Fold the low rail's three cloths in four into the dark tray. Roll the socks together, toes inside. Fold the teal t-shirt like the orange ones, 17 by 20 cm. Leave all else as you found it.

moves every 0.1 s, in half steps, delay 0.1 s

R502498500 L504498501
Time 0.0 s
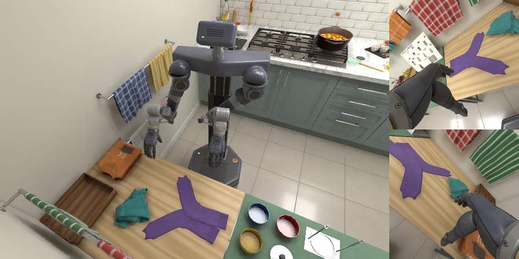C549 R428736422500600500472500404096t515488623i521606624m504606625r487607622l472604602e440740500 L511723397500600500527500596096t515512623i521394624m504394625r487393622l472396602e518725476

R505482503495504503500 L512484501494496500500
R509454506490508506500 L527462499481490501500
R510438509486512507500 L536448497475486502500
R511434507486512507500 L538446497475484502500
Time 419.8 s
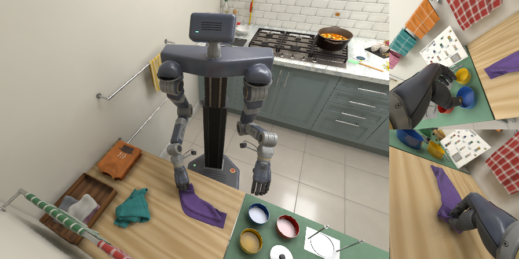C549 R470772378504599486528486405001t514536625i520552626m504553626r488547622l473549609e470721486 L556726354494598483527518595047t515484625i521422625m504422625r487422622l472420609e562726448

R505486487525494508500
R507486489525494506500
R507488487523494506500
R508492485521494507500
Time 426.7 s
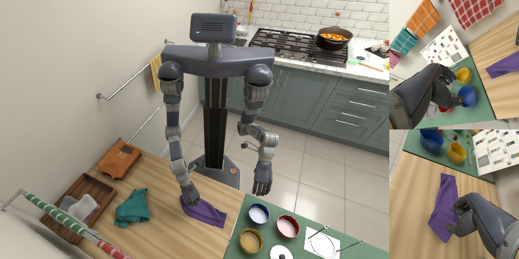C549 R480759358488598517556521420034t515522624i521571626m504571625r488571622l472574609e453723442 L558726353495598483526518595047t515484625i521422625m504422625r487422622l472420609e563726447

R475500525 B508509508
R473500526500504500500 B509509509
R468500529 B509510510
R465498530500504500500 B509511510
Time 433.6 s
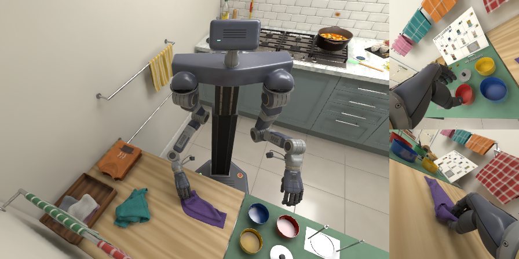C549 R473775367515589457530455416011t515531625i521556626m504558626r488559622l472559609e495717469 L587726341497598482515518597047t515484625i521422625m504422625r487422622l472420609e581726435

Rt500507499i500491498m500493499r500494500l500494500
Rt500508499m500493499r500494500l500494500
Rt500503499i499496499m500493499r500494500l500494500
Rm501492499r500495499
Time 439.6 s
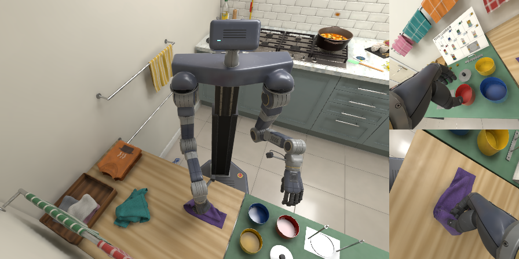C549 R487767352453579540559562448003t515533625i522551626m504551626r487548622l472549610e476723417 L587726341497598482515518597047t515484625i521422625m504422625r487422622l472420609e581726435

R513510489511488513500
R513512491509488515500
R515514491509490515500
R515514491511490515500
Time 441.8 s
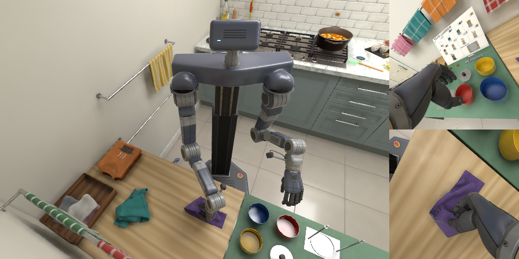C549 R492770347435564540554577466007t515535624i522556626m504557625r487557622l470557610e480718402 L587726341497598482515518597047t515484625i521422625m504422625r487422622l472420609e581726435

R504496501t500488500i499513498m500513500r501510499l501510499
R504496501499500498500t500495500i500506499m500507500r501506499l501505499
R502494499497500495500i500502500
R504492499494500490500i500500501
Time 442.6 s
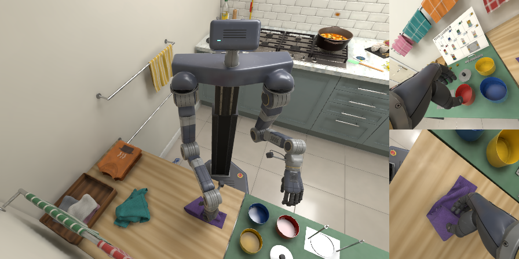C549 R495768345443574536563567461034t515522624i521571626m504571625r488572621l472573609e479719405 L587726341497598482515518597047t515484625i521422625m504422625r487422622l472420609e581726435

R507486498491500487500
R500486502489500485500
R492484506488502482500
R490484508488500481500
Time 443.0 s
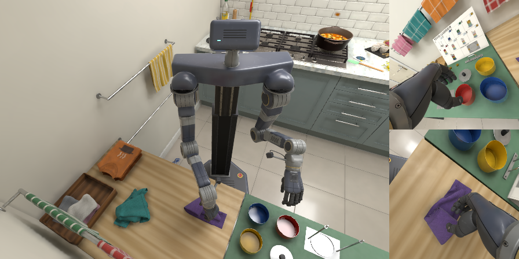C549 R496765345452582530570557456034t515522624i521571626m504571625r488572621l472573609e478721409 L587726341497598482515518597047t515484625i521422625m504422625r487422622l472420609e581726435

R490484508488500481500
R490484508488500481500
R490486508488500481500
R490486508487500480500
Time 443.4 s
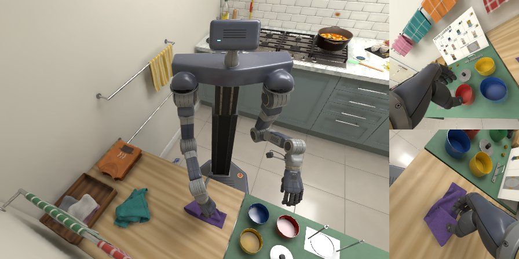C549 R494762346465591522577541452034t515522624i521571626m504571625r488572621l472573609e476723416 L587726341497598482515518597047t515484625i521422625m504422625r487422622l472420609e581726435

R490484508487500480500
R490484508488500481500
R492486508490500483500
R495492505493500488500
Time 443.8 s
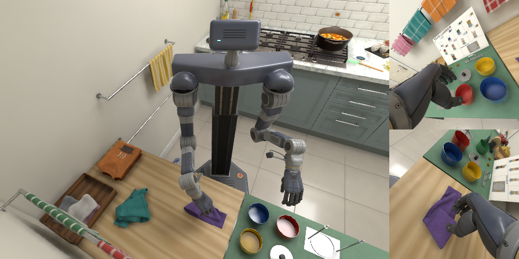C549 R493759347480597513582524448034t515522624i521571626m504571625r488572621l472573609e476725423 L587726341497598482515518597047t515484625i521422625m504422625r487422622l472420609e581726435

hold
hold
hold
hold
hold
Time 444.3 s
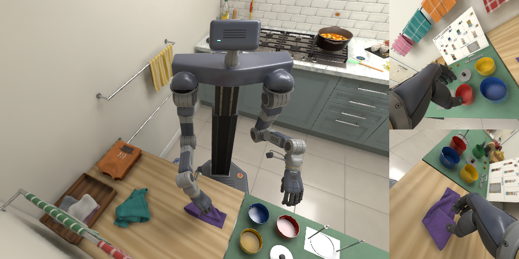C549 R492758347483598511583520448034t515522624i521571626m504571625r488572621l472573609e476725425 L587726341497598482515518597047t515484625i521422625m504422625r487422622l472420609e581726435

R501500504
hold
hold
hold
R490500506495504495500t500492500i500508500m500508500r500508500l500508500
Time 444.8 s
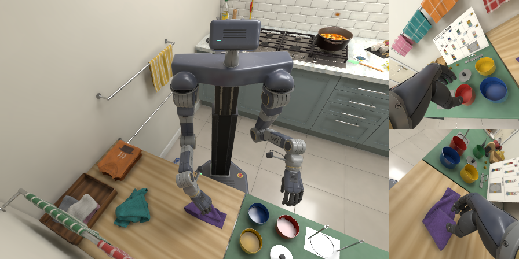C549 R492758347483598511583520448034t515522624i521571626m504571625r488572621l472573609e476725425 L587726341497598482515518597047t515484625i521422625m504422625r487422622l472420609e581726435

R481502510489510487500
R479502511487512484500
R481502512487510484500
R481504512487510484500l500501500
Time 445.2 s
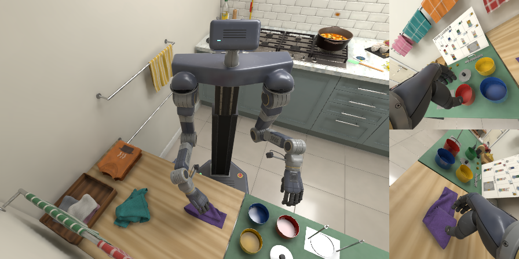C549 R489759348493600504581508441049t515515624i521579626m504579625r488579621l472581609e477726431 L587726341497598482515518597047t515484625i521422625m504422625r487422622l472420609e581726435

R481504512487510484500
R481504510487510484500
R481504512487510486500
R481504512487510486500
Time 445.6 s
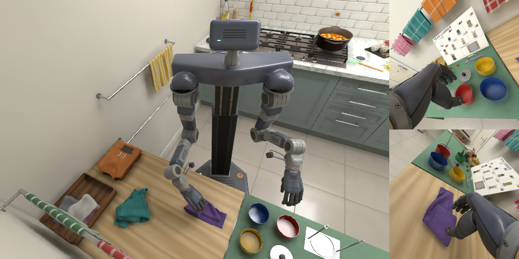C549 R485760350505600494576493435050t515514624i521579626m504579625r488580621l472582609e479726439 L587726341497598482515518597047t515484625i521422625m504422625r487422622l472420609e581726435

R481504512487512484500
R481506512487512484500
R483506510487510484500
R487510509488506489500
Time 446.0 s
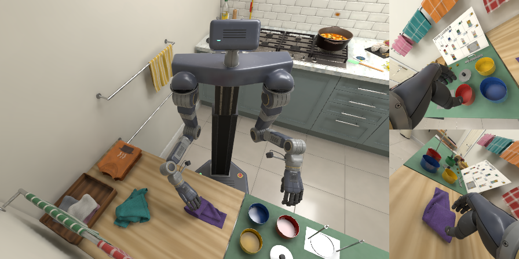C549 R481761352515597484568477431050t515514624i521579626m504579625r488580621l472582609e481726445 L587726341497598482515518597047t515484625i521422625m504422625r487422622l472420609e581726435

R494516509492504492500
R494516507492504492500
R496516507492504492500
R496516507491506494500
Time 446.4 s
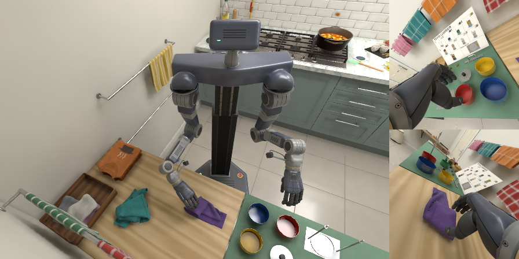C549 R480764353522595476564468430050t515514624i521579626m504579625r488580621l472582609e483725449 L587726341497598482515518597047t515484625i521422625m504422625r487422622l472420609e581726435

R496518509491506494500
R496516509491504494500
R496516507491504494500
R499514504
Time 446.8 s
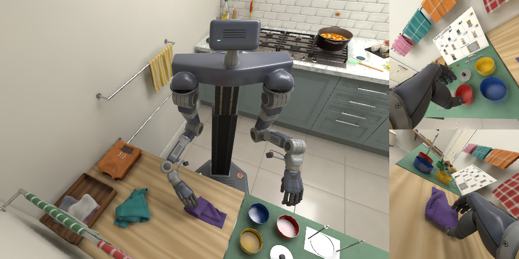C549 R479768354526592469559460430050t515514624i521579626m504579625r488580621l472582609e485724451 L587726341497598482515518597047t515484625i521422625m504422625r487422622l472420609e581726435

R500512500
R502508499
R502508499
R502508499
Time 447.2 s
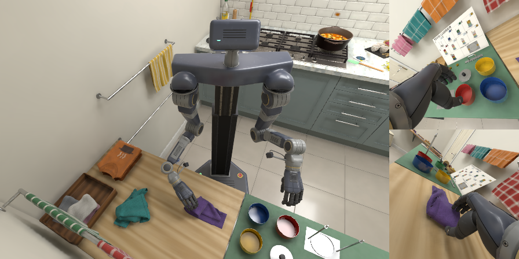C549 R479771354526591468558458430050t515514624i521579626m504579625r488580621l472582609e485724451 L587726341497598482515518597047t515484625i521422625m504422625r487422622l472420609e581726435

R502510499
R502510500
R502508500
R502508499
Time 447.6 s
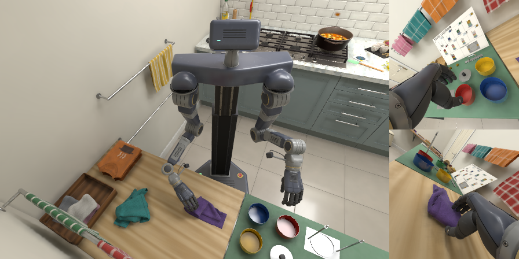C549 R480773353526591468558458430050t515514624i521579626m504579625r488580621l472582609e485724451 L587726341497598482515518597047t515484625i521422625m504422625r487422622l472420609e581726435

R502508499
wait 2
R500500502
hold
Rt500504500i500495500m500496500r500496500l500495500
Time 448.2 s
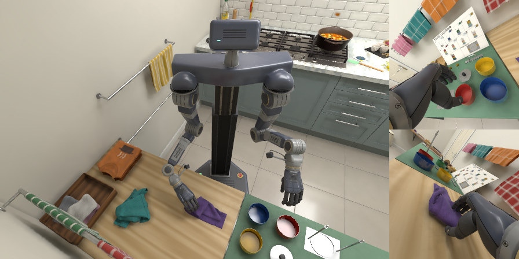C549 R480775353526591468558458430050t515515624i521579626m504579625r488580621l472582609e485724451 L587726341497598482515518597047t515484625i521422625m504422625r487422622l472420609e581726435

R502500500t500505500m500495500r500495500
R502500499i500494500m500495500r500495500l500495500
R502500499t500504500i500494500m500495500r500495500l500494500
R502500499t499504500i500494500m500495500r500495500
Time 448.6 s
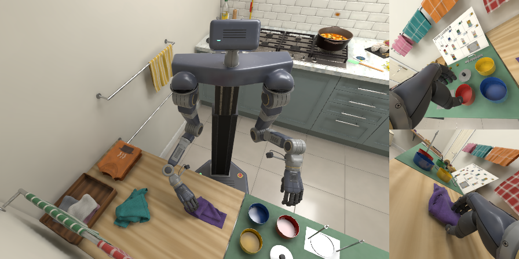C549 R480775352526591468558458430040t516519624i521574626m504574625r488574621l472576609e485725450 L587726341497598482515518597047t515484625i521422625m504422625r487422622l472420609e581726435

R502500499i500493499m500495500r500495500l500495500
R502500499t500504500i500493499m500495500r500495500l501495500
R502500499t500504500i500494500m500495500r500495500l501495500
R502500499t500504500m500495500r500495500l500495500
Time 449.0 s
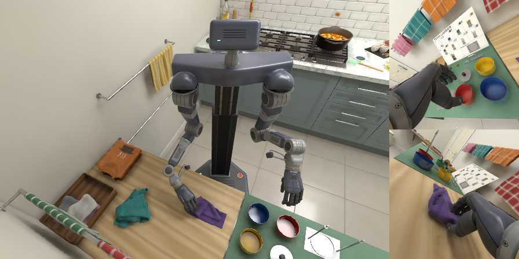C549 R481775352526591468558458430029t515523624i521566625m504567625r488568621l472569609e484725450 L587726341497598482515518597047t515484625i521422625m504422625r487422622l472420609e581726435

R502500499t500505500i500495500m500495500r500495500l500495500
R504500499t500505500i500493500m500495500r500495500l500495500
R504502499t500505500i500493500m500495500r500495500l500495500
Rt500505500i500493499m500495500r500495500l500495500
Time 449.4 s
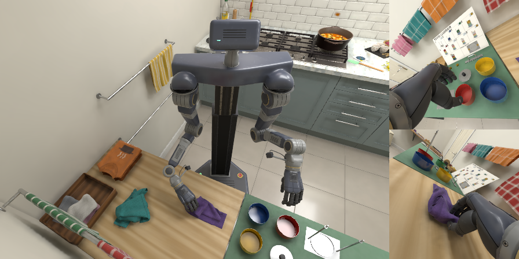C549 R481775351526591468558458430018t515528625i521561626m504561625r488561622l472563609e484725450 L587726341497598482515518597047t515484625i521422625m504422625r487422622l472420609e581726435

R502502499t500505500i500492499m500495500r500495500l500495500
Rt500506500i500492499m500495500r500495500l500495500
R502502499t500507500i500492499m500494500r500495500l500495500
R502502499t500508499i500496499m500494499r500495500l500495500
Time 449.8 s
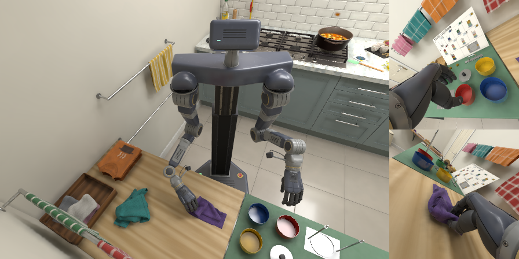C549 R482775350526591468558458430010t515532625i521556627m504556626r488555622l472556609e484725450 L587726341497598482515518597047t515484625i521422625m504422625r487422622l472420609e581726435

R502502499t500504499m500493499r500495500l500495500
R502502499m500493499r500495500l500495500
R502504499m500493499r500495500
R502504499t501513497i499493498m500497498
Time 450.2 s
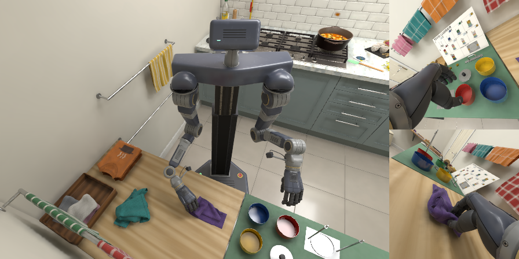C549 R482775350526591468558458430007t515531626i521555626m504552627r488549622l472550609e484725449 L587726341497598482515518597047t515484625i521422625m504422625r487422622l472420609e581726435

Rt502520495i499490497m500496497
Rt502525492i499488495m501495496
Ri499487495
Rm501493496
hold
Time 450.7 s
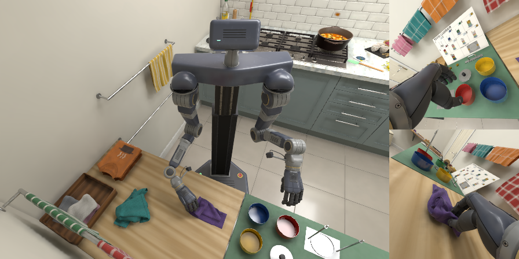C549 R483775349526591468558458430004t515534625i522554626m504552626r488548622l472549609e484725449 L587726341497598482515518597047t515484625i521422625m504422625r487422622l472420609e581726435

Rm500493497
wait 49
R502502500502500500500
R504494499509498506500
R507486498515494512500
R507480496519492515500
R507478496518494517500
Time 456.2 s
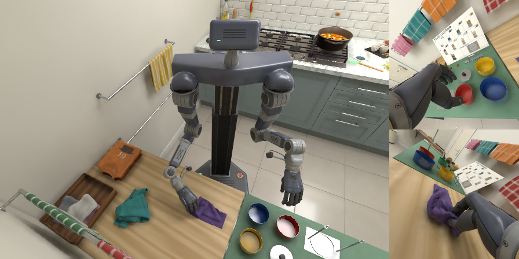C549 R483774349523594474561465429004t515534625i522553626m504552626r488548622l472549609e483725448 L587726341497598482515518597047t515484625i521422625m504422625r487422622l472420609e581726435

R509480496518494517500
R514482495516492517500
R514482493516492517500
R514482493518492519500
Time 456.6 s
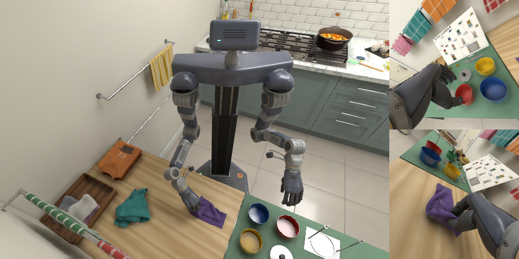C549 R485770348511599488569484429004t515534625i521553626m504552626r488548622l472549609e480726444 L587726341497598482515518597047t515484625i521422625m504422625r487422622l472420609e581726435

R512484493518492519500
R512486495518492517500
R514488495516494517500t502523492
R516490494514494518500
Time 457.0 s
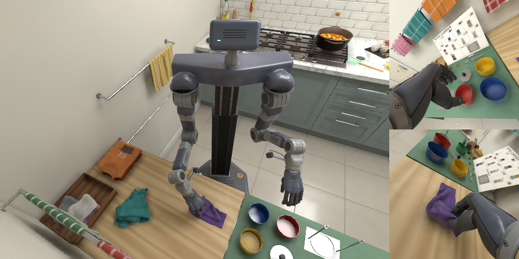C549 R487766347498600503574503433004t515534625i521553626m504552626r488547622l472549609e478726436 L587726341497598482515518597047t515484625i521422625m504422625r487422622l472420609e581726435

R516492494514492518500
R516494494513492516500
R516494494513492516500
R516494494514492516500
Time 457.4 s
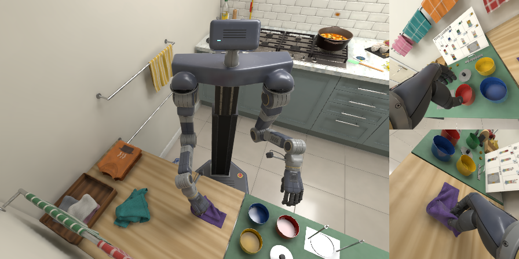C549 R490765346484598513576520438003t515534626i521553626m504551626r488547622l472549609e476726428 L587726341497598482515518597047t515484625i521422625m504422625r487422622l472420609e581726435

R516494494514494516500
R516494496513494516500
R516498496511492515500
R516502494510492517500
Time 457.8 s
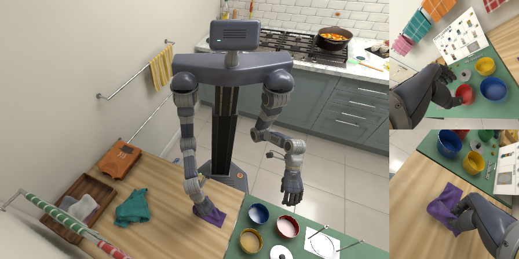C549 R493764345471593522575536445003t515534626i521553626m504551626r488547622l472549609e476724419 L587726341497598482515518597047t515484625i521422625m504422625r487422622l472420609e581726435

R516504494512492518500
R516504494512492518500
R516504496510492517500
R516504496510494517500
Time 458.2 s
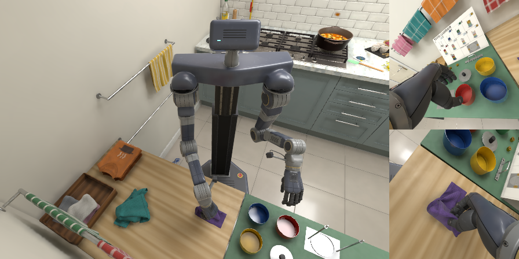C549 R496764343457586528572551454003t515534626i521553626m504551626r488547622l472549609e477721410 L587726341497598482515518597047t515484625i521422625m504422625r487422622l472420609e581726435

R517506496510494517500
R518506494511492515500
R516508494509492515500
R516512496508492517500
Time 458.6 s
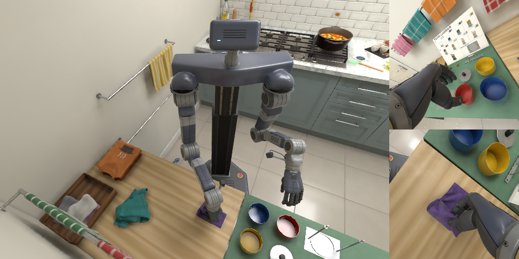C549 R500765342445577532567563462003t515534626i521553626m504551626r488547622l472549609e480718403 L587726341497598482515518597047t515484625i521422625m504422625r487422622l472420609e581726435

R515514498508492517500
R516514496507492514500
R516514496507492514500
R513512497507492514500
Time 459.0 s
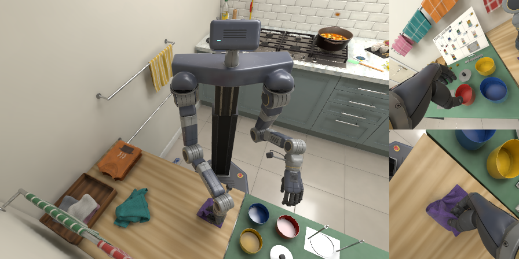C549 R503768341434568533561574470003t516534626i521552626m504551626r488547622l472549609e484714396 L587726341497598482515518597047t515484625i521422625m504422625r487422622l472420609e581726435

R509506498504496509500
hold
hold
hold
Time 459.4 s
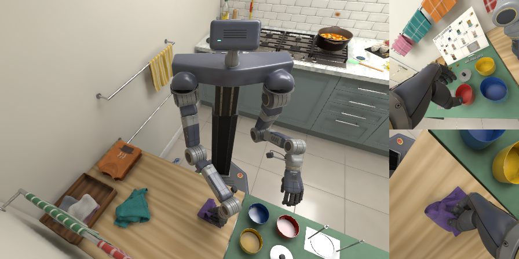C549 R505770340428561532556579475003t516534626i521552626m504551626r488547622l472549609e487711392 L587726341497598482515518597047t515484625i521422625m504422625r487422622l472420609e581726435

hold
hold
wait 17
Rt501519494i499492497m500497498r500503500l500503500
R502498500499500498500t500506497i500504499m500507499r499510500l499512501
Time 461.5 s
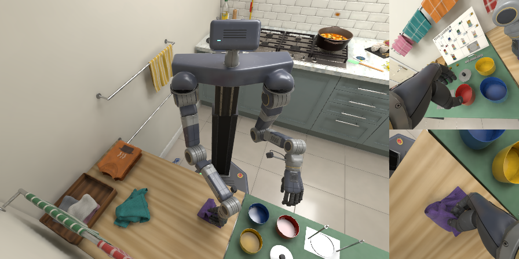C549 R505770340428562532556579475003t516534626i521552626m504551626r488547622l472549609e487711393 L587726341497598482515518597047t515484625i521422625m504422625r487422622l472420609e581726435

R504496501499500496500t500493499i500515500m500513500r499519500l499519501
R502494500499500496500t500488499i500517500m500517500r500519500l500518500
R502494500499500498500t499486500i499515500m500514500
R502496500499500498500t500493500i500506500m500507500r501507499l501507499
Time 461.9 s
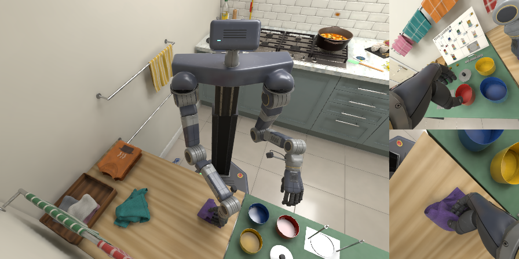C549 R505769339430564532558577474021t515529624i521565626m504564626r487565622l471567610e487711393 L587726341497598482515518597047t515484625i521422625m504422625r487422622l472420609e581726435

R501496502499500498500t500498500
R502496500497500495500t500501500
R502496500
R502496500499500496500
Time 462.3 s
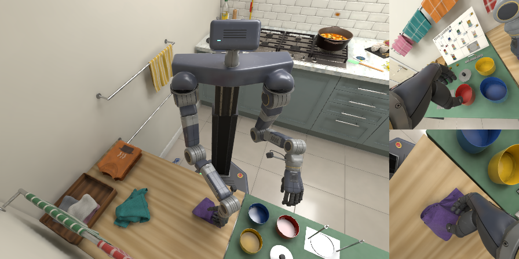C549 R506768339431566531560575473034t515522624i521571626m504571626r488571621l472573609e486712393 L587726341497598482515518597047t515484625i521422625m504422625r487422622l472420609e581726435

R504492499496500493500
R506488500495500488500
R506486500495500486500
R506488500493500486500
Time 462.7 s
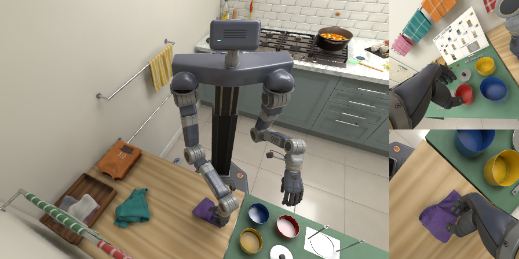C549 R508767339435571529564571471033t515523624i521571626m504571626r488572621l472574609e485713395 L587726341497598482515518597047t515484625i521422625m504422625r487422622l472420609e581726435

R507488498493500486500
R505488497493500486500
R498486501492500483500
R492484506490500481500
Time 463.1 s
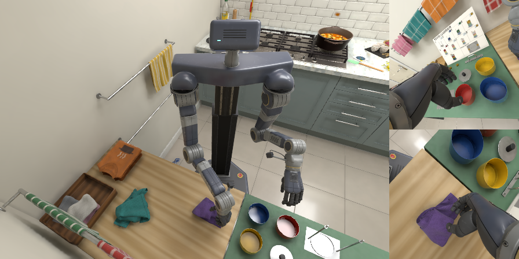C549 R509765338444579526572562468033t515523624i521571626m504571626r488572621l472574609e483715398 L587726341497598482515518597047t515484625i521422625m504422625r487422622l472420609e581726435

R490484508491500479500
R488484507491500479500
R488484505491500479500
R490484506491500479500
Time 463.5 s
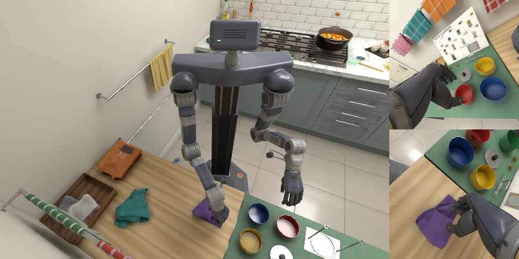C549 R508762338457588519580547464033t515523624i521571626m504571626r488572621l472574609e480719404 L587726341497598482515518597047t515484625i521422625m504422625r487422622l472420609e581726435

R490484506491500479500
R488486505491502479500
R490486508491500479500
R490486508490500481500
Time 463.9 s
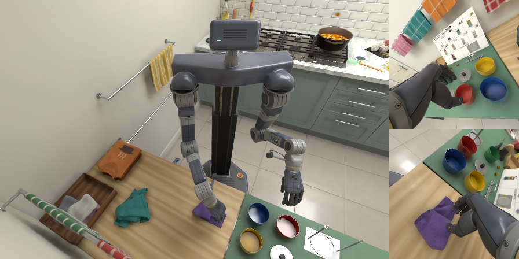C549 R506759339472595513587531461033t515523624i521571626m504571626r488572621l472574609e478722411 L587726341497598482515518597047t515484625i521422625m504422625r487422622l472420609e581726435

R493490504495500488500
hold
R500500500500500500500
R501500502
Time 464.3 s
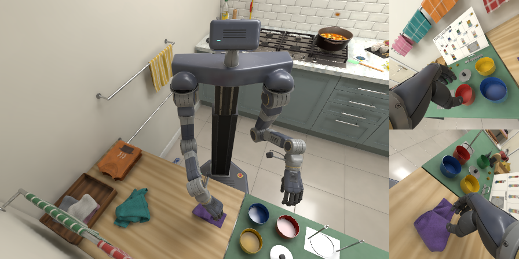C549 R505757339481598509589521460033t515523624i521571626m504571626r488572621l472574609e477723414 L587726341497598482515518597047t515484625i521422625m504422625r487422622l472420609e581726435

R499500504t500496500i500503500m500504500r500504500l501504500
R491502510496504493500t500492500i500508500m500508500r500508500l501508500
R481502516491510485500t500492500l500507500
R477502519488510482500
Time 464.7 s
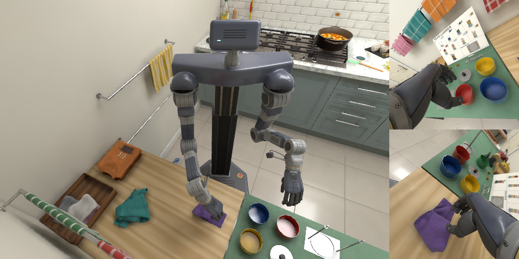C549 R505757340483598508589518459041t515519624i521575626m504575626r488576621l473578609e477723416 L587726341497598482515518597047t515484625i521422625m504422625r487422622l472420609e581726435

R475504518488510482500
R477506519490510483500
R477504517490510483500
R477504517490510483500
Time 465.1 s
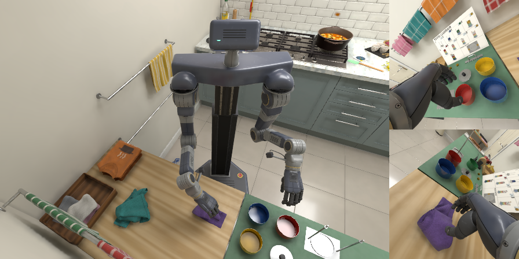C549 R500758344497600500587503451050t515514624i521579626m504579626r488579621l472581609e477726427 L587726341497598482515518597047t515484625i521422625m504422625r487422622l472420609e581726435

R477506519490510483500
R477504519490510483500
R477504519490510483500
R479506517488510482500
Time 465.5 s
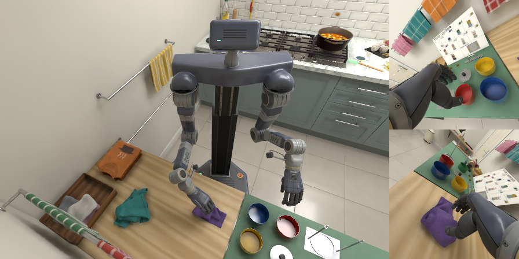C549 R495759347510599492582487444050t515514624i521579626m504579626r488579621l472581609e478726437 L587726341497598482515518597047t515484625i521422625m504422625r487422622l472420609e581726435

R480506515488510482500
R486510513491508487500
R491516510494506490500
R494520507494504492500
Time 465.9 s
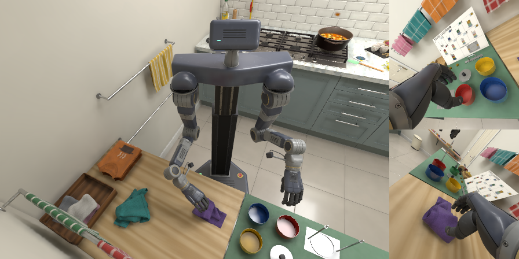C549 R492761349521596483575472440050t515514624i521579626m504579626r488579621l472581609e480726444 L587726341497598482515518597047t515484625i521422625m504422625r487422622l472420609e581726435

R495518505492504492500
R496518507492504492500
R496518509494504492500
R496518507494504492500
